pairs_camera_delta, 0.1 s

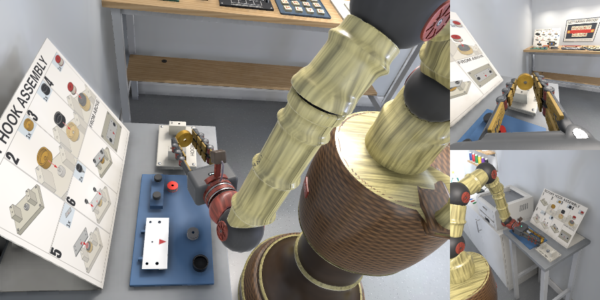R -90 -16 801, -43 -56 71, 90 -22 37, 39. Camera 658, 13 -69 -71

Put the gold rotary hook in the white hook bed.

position x=-1 y=+1 z=+2 rotation rx=+0.7 ry=-0.6 rz=+0.0 grip=-6
